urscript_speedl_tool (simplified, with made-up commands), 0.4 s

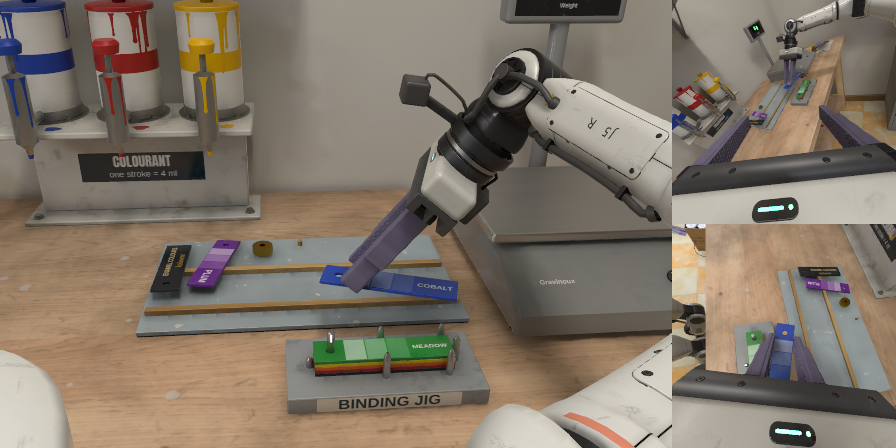R 30 349 598, -58 81 13, 22 0 98, 35. L -322 179 324, 68 38 63, 55 30 -78, 128. Camera 458, 0 44 90, 100 -1 0

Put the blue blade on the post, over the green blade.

right: speedl(in_tool([-0.009, -0.117, 0.001, 0.36, -0.01, -0.50]), a=5)
right: rq_move(205)
left: speedl(in_tool([0.000, 0.000, 0.000, 0.00, 0.00, 0.00]), a=5)
left: rq_move(0)
